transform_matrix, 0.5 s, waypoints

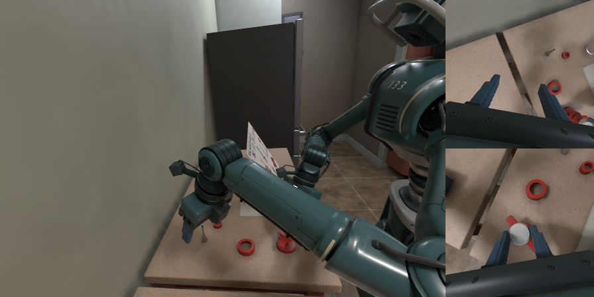R 357 187 103, 30 38 -87, 79 -61 1, 37. L 517 402 214, 41 -12 -91, -29 -96 0, 70. Base. Camera 274 727 555, 42 -83 -36, -91 -41 -10
right matrix: 0.531 0.791 0.304 0.357 0.695 -0.612 0.378 0.187 0.485 0.011 -0.875 0.103; gripper: 0.037
left matrix: 0.865 -0.294 0.407 0.517 -0.267 -0.956 -0.123 0.402 0.425 -0.002 -0.905 0.214; gripper: 0.070
base: 0.000 0.000 0.000

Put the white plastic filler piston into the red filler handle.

right matrix: 0.531 0.791 0.304 0.357 0.695 -0.612 0.378 0.188 0.485 0.011 -0.874 0.085; gripper: 0.000
left matrix: 0.865 -0.294 0.407 0.517 -0.267 -0.956 -0.123 0.402 0.426 -0.002 -0.905 0.215
